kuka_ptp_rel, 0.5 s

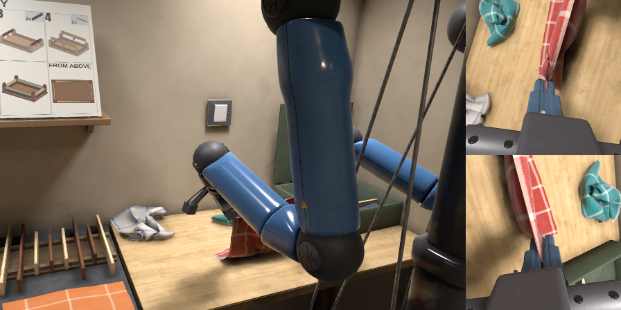R joints -28 -18 130 0 -82 -62, 381 -56 153, 43 23 -87, 90 -5 44, 6. L joints 11 -23 130 32 -85 -97, 379 153 153, 42 -46 -78, -90 -11 -42, 2. Torso joints 755. Base. Camera -424 577 549, 85 -45 -26, -45 -89 5

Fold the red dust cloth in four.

R: PTP_REL {A1 -3.69, A2 -5.73, A3 -4.07, A4 -0.19, A5 7.04, A6 3.49}
R: GRIP(0.0)
L: PTP_REL {A1 1.96, A2 -5.63, A3 -4.40, A4 0.58, A5 4.43, A6 -6.25}
L: GRIP(0.0)
